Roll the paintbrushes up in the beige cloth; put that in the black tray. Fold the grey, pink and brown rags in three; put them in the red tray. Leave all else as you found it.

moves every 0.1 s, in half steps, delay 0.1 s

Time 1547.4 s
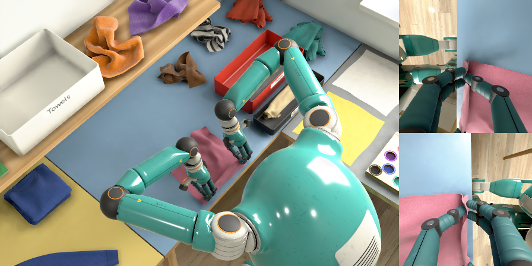C555 R523893502524595480572469438001t500491644i512509646m488509646e562825565 L491894465523595480428531562000t500507644i512492646m488492645e429822422

Rt500491502i500507501m500508501 Lt500510502i500492501m500492501
Rt500494501i500505501m500505501 Lt500506501
Rt500495500i500505500m500505500 Lt500505500i500495500m500495500
R502500499501500502500i500503500m500503500
Li500498500m500498500
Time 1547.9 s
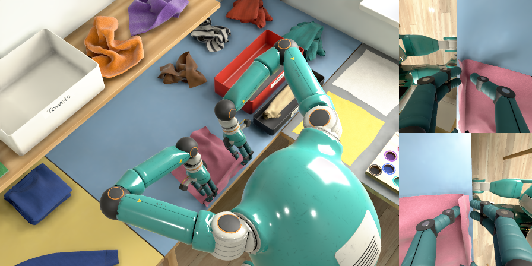C555 R523894502523595480572469438018t500482646i512517646m488517646e562825565 L491894465524595480428531562018t500518645i512483646m488483646e429822422

R500500500t500499500
L500502500
hold
hold
hold
R498490501503500501500t500497500i500503500m500503500 L501488502502500504500t500503500i500497500m500496500
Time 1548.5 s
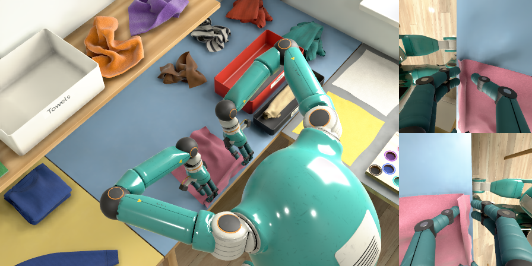C555 R523894502523595480572470438019t500481645i512518647m488518646e562825565 L491894465524595480428531562019t500519645i512482646m488483646e429822422

R496478502505500504500t500496500i500504500m500504500 L499476503504500507500t500505500i500495500m500495500
R494466506508500510500t500494500i500507500m500506500 L494464506508500510500t500506500i500493500m500493500
R490458510508502511500t500496500i500504500m500504500 L490456510511500512500i500496500m500496500
R481458515510500510500t500496500i500504500m500504500 L482456517511500512500t500504500i500496500m500496500
R475466521509500509500m500503500 L476466522508500510500
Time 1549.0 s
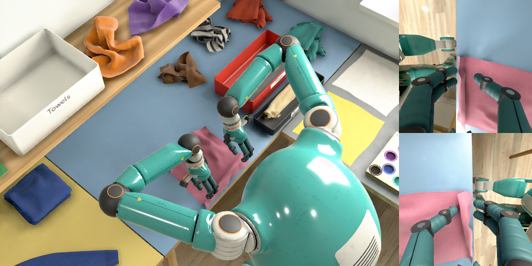C555 R521886504516598486574478436031t500475646i512523647m488523647e563819565 L489886467516598486426521564031t500525645i512476646m488476646e430814422

R468476529508500510500i500502500 L467476527507500508500
R463486532507500508500e499482498 L463486532507500508500
R459492534507500508500 L460492535507500508500
R457496535507500508500 L458496536508500510500
R458498536507500508500 L457498535508500510500
